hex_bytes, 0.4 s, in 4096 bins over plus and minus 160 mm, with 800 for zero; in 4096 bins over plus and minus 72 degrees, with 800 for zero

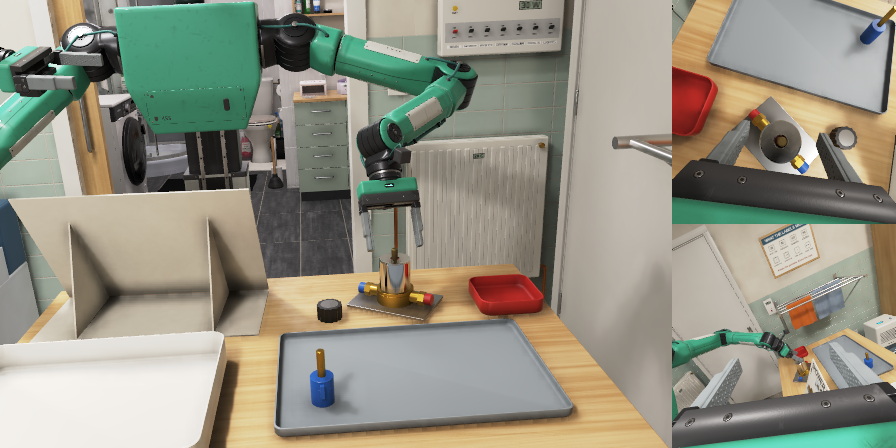R -436 78 1085, 100 7 -5, -6 23 -97, 110. L 94 421 1103, 9 85 -52, -99 0 -17, 84. Base. Camera 551, -1 32 95, 100 4 0

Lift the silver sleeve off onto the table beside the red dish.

8008008008008008000006887F3A638008008003C8800800800
